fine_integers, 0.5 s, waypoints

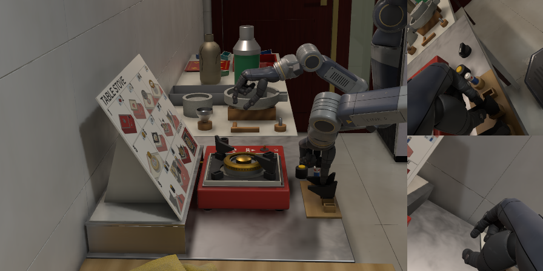R 518 -120 151, 48 9 -88, 88 -2 48, 10, tips 15 30 125, 15 64 125, 6 44 74, -10 40 66, -21 39 60. L 319 214 61, 0 -5 -100, -2 100 -5, 0, tips 16 -37 124, 19 -54 126, 6 -44 70, -10 -40 63, -21 -39 56. Base. Camera 486 1432 605, 9 -94 -34, -100 -8 -3
51812,-11964,15146,19778,19783,5979,950,1543,2968,12456,1533,6435,12513,631,4402,7370,-986,4000,6614,-2105,3869,5966,31872,21369,6078,-358,31401,-804,0,1602,-3664,12367,1907,-5385,12561,642,-4376,7038,-954,-3983,6256,-2074,-3930,5601,0,0,0

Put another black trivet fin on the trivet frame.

51782,-11994,15171,19779,19781,5989,958,1535,2957,12457,1515,6418,12506,624,4411,7390,-986,3990,6612,-2077,3873,5974,35573,18947,11658,-4348,31053,-803,0,1703,-5217,11767,1932,-3645,11857,644,-4379,6491,-944,-3983,5737,-2062,-3978,5299,-5,19,-2
